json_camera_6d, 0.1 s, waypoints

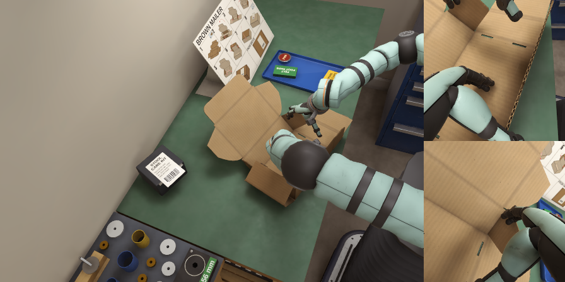R 300 -45 1111, 24 71 67, -54 -47 69, 81, tips 13 -26 94, 18 105 93, 4 106 95. L 293 91 1072, 58 71 40, 12 42 -90, 81, tips 14 8 102, 18 -89 104, 4 -89 105. Base. Camera 996, -13 -58 -81
{"right": {"position": [0.300, -0.045, 1.111], "rotation": [-0.807, 0.526, -0.269, -0.541, -0.475, 0.694], "gripper": 0.081, "thumb": [0.013, -0.026, 0.094], "index": [0.018, 0.105, 0.093], "middle": [0.004, 0.106, 0.095]}, "left": {"position": [0.293, 0.091, 1.072], "rotation": [0.803, -0.573, -0.163, 0.115, 0.417, -0.902], "gripper": 0.081, "thumb": [0.014, 0.008, 0.102], "index": [0.018, -0.089, 0.104], "middle": [0.004, -0.089, 0.105]}, "base": [0.000, 0.000, 0.000]}

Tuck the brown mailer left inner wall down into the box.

{"right": {"position": [0.303, -0.052, 1.125], "rotation": [-0.809, 0.523, -0.267, -0.538, -0.477, 0.695], "gripper": 0.081, "thumb": [0.013, -0.027, 0.093], "index": [0.018, 0.105, 0.093], "middle": [0.004, 0.106, 0.095]}, "left": {"position": [0.293, 0.096, 1.079], "rotation": [0.801, -0.577, -0.161, 0.105, 0.401, -0.910], "gripper": 0.081, "thumb": [0.010, 0.005, 0.103], "index": [0.018, -0.089, 0.104], "middle": [-0.002, -0.113, 0.097]}, "base": [0.000, 0.000, 0.000]}
